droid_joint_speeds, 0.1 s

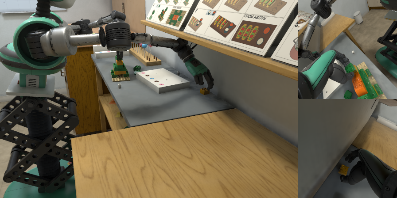R joints 110 23 -117 52 -112 75 -58, 744 -299 864, 31 4 -95, 16 -99 1, 52, tips 15 13 124, 24 80 126, 6 80 126, -10 40 66, -21 39 60. L joints 92 49 -69 114 110 -73 -33, 420 52 951, -2 -1 -100, 11 99 -1, 25, tips 19 -25 124, 22 -66 126, 6 -63 125, -10 -43 56, -22 -42 51. Torso joints 177. Base. Camera 162 -1233 1267, 29 87 -40, 95 -32 -1

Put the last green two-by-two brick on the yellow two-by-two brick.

[0.01, 0.00, 0.00, 0.01, 0.00, 0.01, 0.00, 0.46, 0.000, 0.000, 0.000, 0.000, 0.000, 0.000, 0.000, 0.000, 0.000, 0.000, 0.000, 0.000, 0.000, 0.000, 0.000, 0.08, -0.01, -0.09, -0.02, 0.03, 0.04, -0.01, 0.89, 0.000, 0.000, 0.000, 0.000, 0.000, 0.000, 0.000, 0.000, 0.000, 0.000, 0.000, 0.000, 0.000, 0.000, 0.000, -0.004, 0.000, 0.000, 0.00]
